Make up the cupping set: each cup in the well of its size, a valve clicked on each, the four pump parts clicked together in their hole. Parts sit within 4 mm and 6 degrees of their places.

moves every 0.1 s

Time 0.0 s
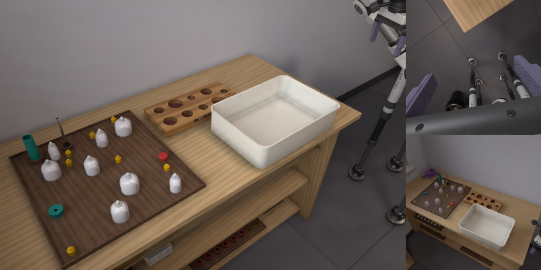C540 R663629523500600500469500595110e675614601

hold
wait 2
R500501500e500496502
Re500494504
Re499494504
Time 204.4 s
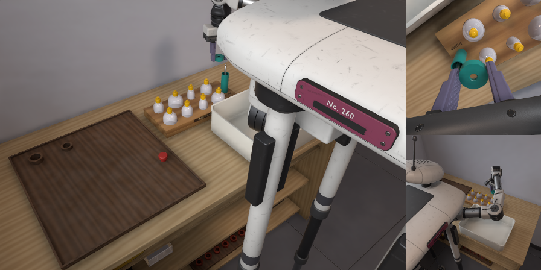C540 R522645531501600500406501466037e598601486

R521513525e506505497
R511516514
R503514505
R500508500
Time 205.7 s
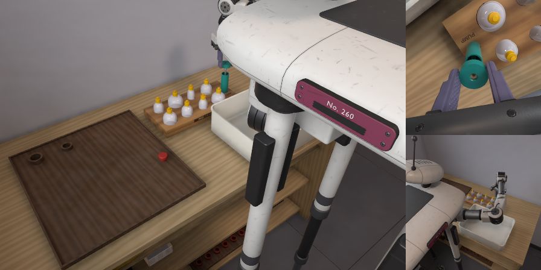C540 R528657537501600500406501466037e601608486

R500517500e501504500
R500515500
R499511500
R500509500
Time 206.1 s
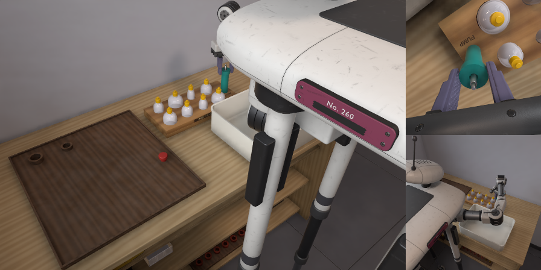C540 R528664537501600500406501466037e601610486

R500507500
R500507500
R500508500
R500509500
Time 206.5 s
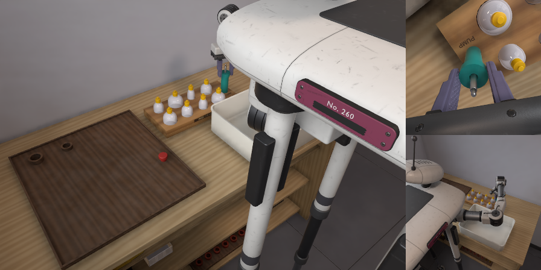C540 R528666537501600500406501466037e602612486

R500512500
R500515500
hold
R500512500
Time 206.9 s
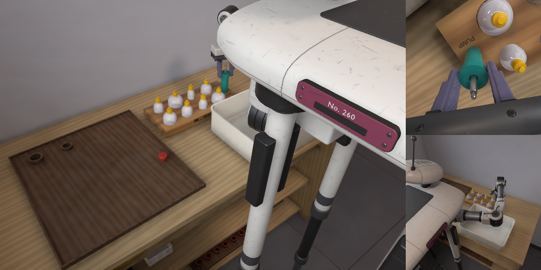C540 R528667537501600501406501466037e602612486

R500506500
R500500500
R500495500
R500492499
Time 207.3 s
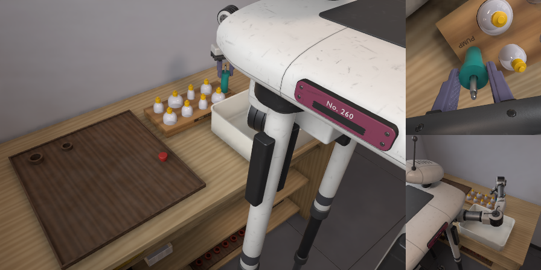C540 R528666538501600500406501466037e602612486

R500493499e500492499
Re499494500
hold
hold
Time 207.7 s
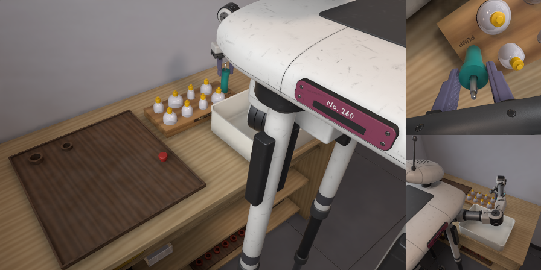C540 R528665537501600500406501466037e602610486

R500503500
R500505500
R500505500
R500503500500500500510
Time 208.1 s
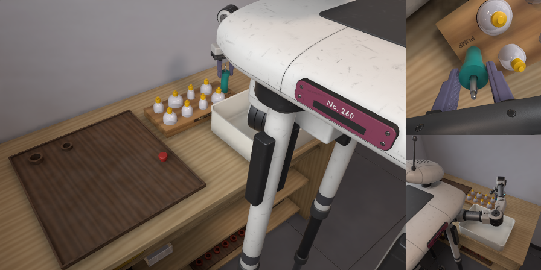C540 R528667538501600500406501466037e602611486

R500501500500500500509
hold
hold
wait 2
R500499500
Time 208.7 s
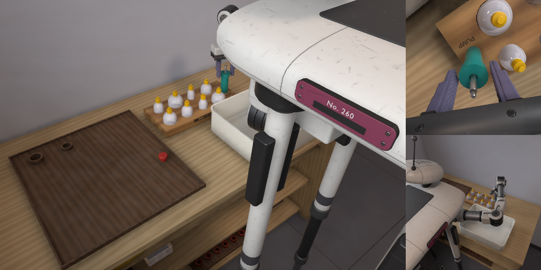C540 R528667538501600500406501466046e602612486

R500490500
R500478499
R500463498500501500500e498481498
R498454495500502500500e496475498
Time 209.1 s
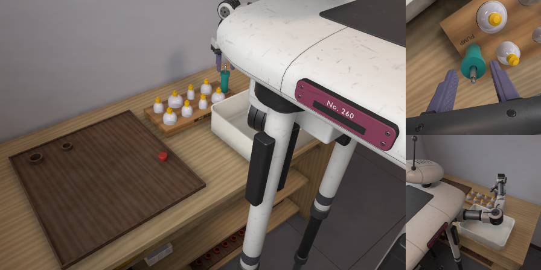C540 R528657537501600500406501467046e601607485

R490459483500504500500e497477497
R482471470500506500500e497482497
R476486459499507500500e498488498
R473499454499507500496e497492500
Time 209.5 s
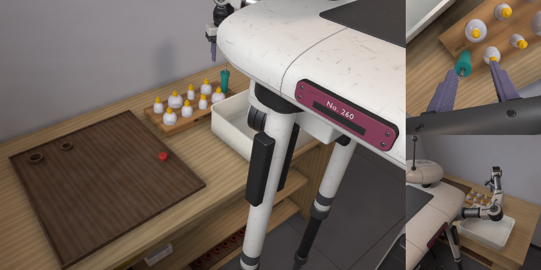C540 R521644526501600501403501475046e600599484

R473509453499506500500e495495502
R473514453499506500500e493498504
R473516454500507500500e490500507
R473518454500507500500e488497508
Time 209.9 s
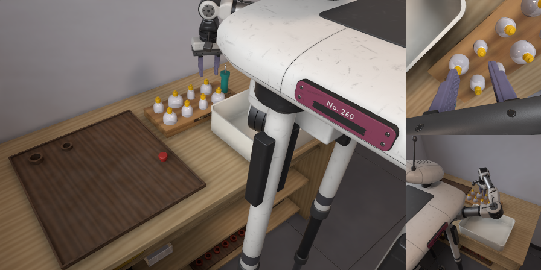C540 R509649505501600501401501484042e597597486

R474519455499507501500e484497509
R474520455499507501500e478500512
R473520455499507500500e474498514
R473520455499506500500e469498515
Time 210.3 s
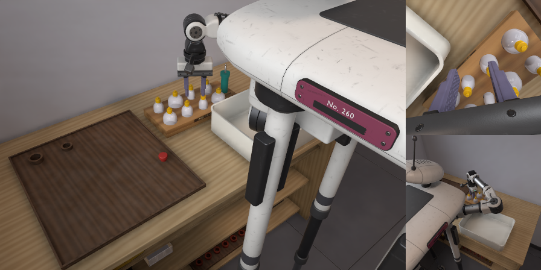C540 R498658486501600501400501495042e587596491

R474519455500506500500e465498515
R475519455500507500500e460497514
R474520455500507500500e456497514
R473520455499507501500e451500512
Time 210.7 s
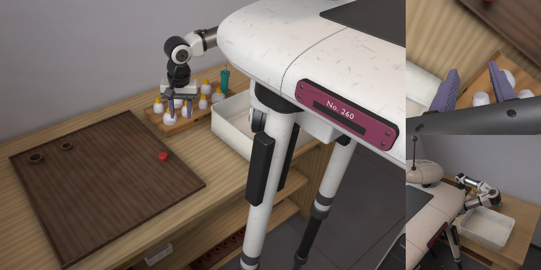C540 R486666466501600501400501505042e569594497

R474521456499507501500e447501509
R476523459500506500500e446503507
R480526467500506500500e451508504
R486527476500505501500e463511502
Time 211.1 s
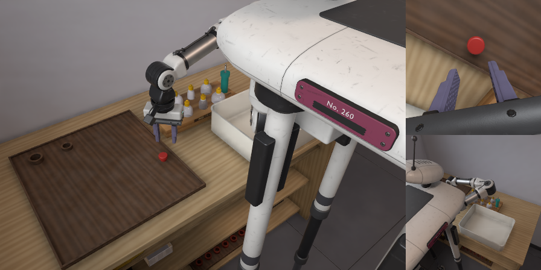C540 R476676448501600501401501514042e546596500

R492522486500503501500
R497515494499502500500
R499508499
hold
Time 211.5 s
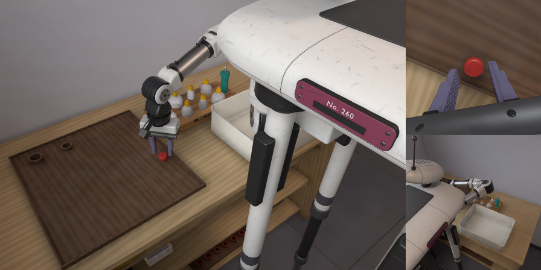C540 R474684445500600500402500518042e540600501

hold
hold
R500504500
R500508501
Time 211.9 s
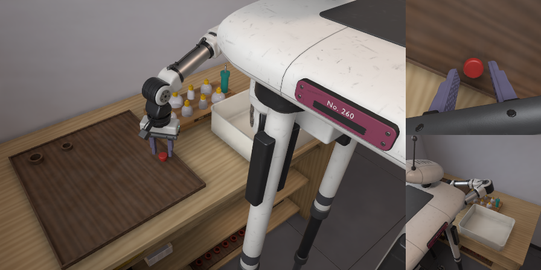C540 R474685445500600500402500518042e540600501

R500511501
R500511500
R500508500
R500505500
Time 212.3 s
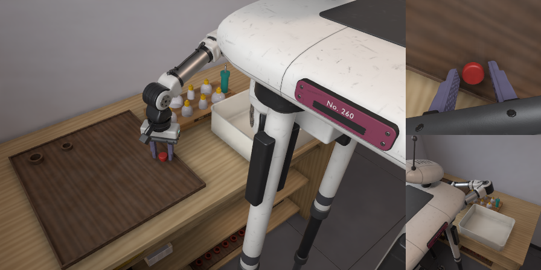C540 R474689445500600500402500518042e539603501

R500503500
hold
hold
R500500500501500500476
hold
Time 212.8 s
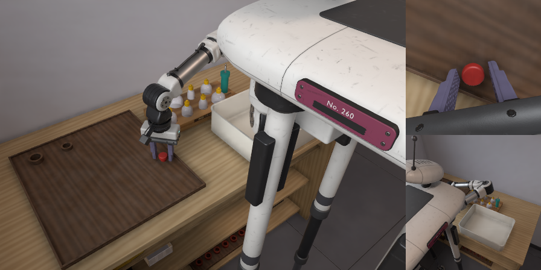C540 R474689445500600501402500518042e538603501

R500500500500500500500
hold
hold
hold
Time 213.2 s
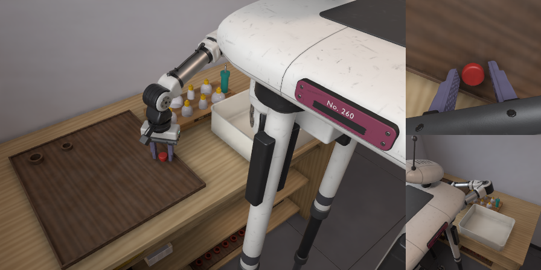C540 R474689445500600501402500518042e538603501

hold
hold
hold
hold
R502490502
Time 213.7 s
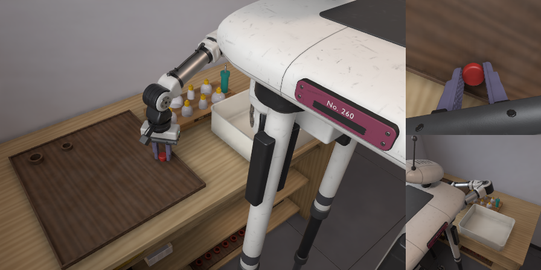C540 R474689445500600501402500518028e538603501

R504479507e514485498
R511473519e532481498
R518471530e548483497
R523472539e556487494
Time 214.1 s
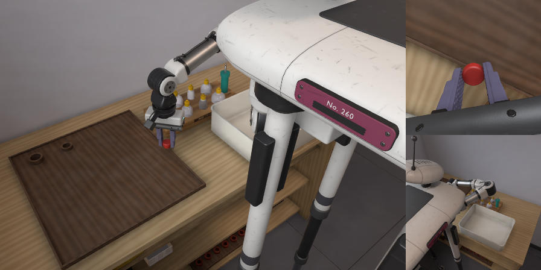C540 R478679453500600501402500518028e551597500

R525476542e556491491
R525479544e553494488
R525480544e549495486
R526479544e545498485
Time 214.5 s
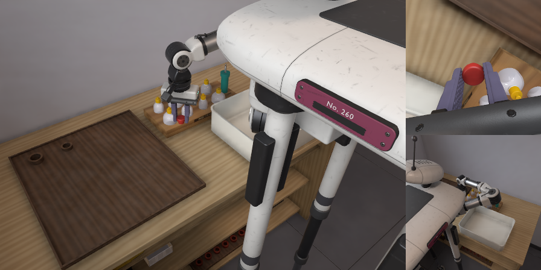C540 R489669471500600500402500518028e575594495

R526479545e540498484
R526480544e534498484
R525480544e529498485
R525480544e524499486
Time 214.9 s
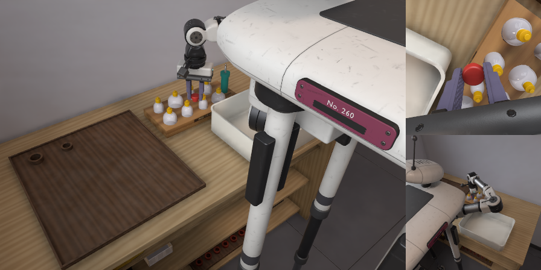C540 R501659491500600500402500518028e591593488

R526479545e520499487
R526479545e516499489
R525479544e512499492
R525480544e508499494
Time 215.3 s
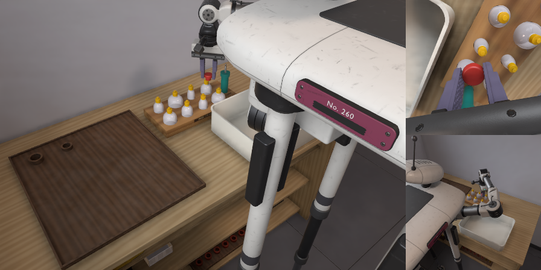C540 R512650510500600500402500518028e598593484

R526480544e505497495
R526481545e503498497
R525484544
R521496538e499504502
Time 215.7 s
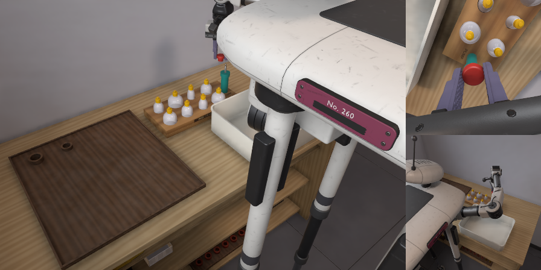C540 R524642530501600500402501518028e599593483

R516507529e499506503
R509512517e500507503
R503513506e501506502
R500509501
